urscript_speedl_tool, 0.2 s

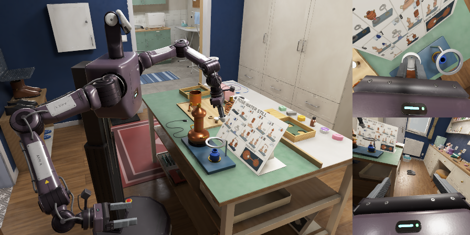R -179 670 616, 94 18 30, 34 -32 -88, 110. L 241 627 1265, 25 97 -6, -32 3 -95, 18. Base. Camera 1634, -1 45 89, 100 3 0

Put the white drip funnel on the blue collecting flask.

speedl(in_tool([0.000, 0.000, 0.000, 0.00, 0.00, 0.00]), a=5) # right
rq_move(0) # right
speedl(in_tool([0.013, 0.233, -0.027, -0.14, -0.39, 0.14]), a=5) # left
rq_move(209) # left
set_base([0.000, 0.000, 0.00])
